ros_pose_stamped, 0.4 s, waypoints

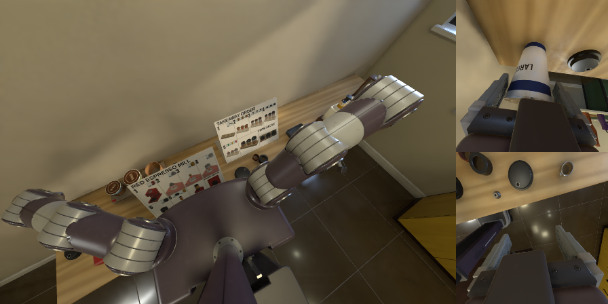R 96 -543 229, 0 0 -100, 0 -100 0, 94. L 382 714 117, -1 58 -81, -100 -1 0, 94. Base. Camera -1 -25 933, 42 -19 -89, -40 -91 0
right_pose: {position: {x: 0.0959, y: -0.5433, z: 0.2287}, orientation: {x: -1.000, y: 0.000, z: 0.001, w: 0.000}}
right_gripper: {position: 0.0940}
left_pose: {position: {x: 0.3823, y: 0.7140, z: 0.1171}, orientation: {x: -0.677, y: 0.669, z: 0.219, w: 0.214}}
left_gripper: {position: 0.0940}
base: {forward: 0.0000, left: 0.0000, turn_left: 0.000}

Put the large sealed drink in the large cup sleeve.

right_pose: {position: {x: 0.0957, y: -0.5438, z: 0.2284}, orientation: {x: -1.000, y: 0.000, z: 0.000, w: 0.001}}
left_pose: {position: {x: 0.3828, y: 0.7166, z: 0.1130}, orientation: {x: -0.678, y: 0.667, z: 0.218, w: 0.221}}
base: {forward: 0.0000, left: -0.0003, turn_left: 0.000}
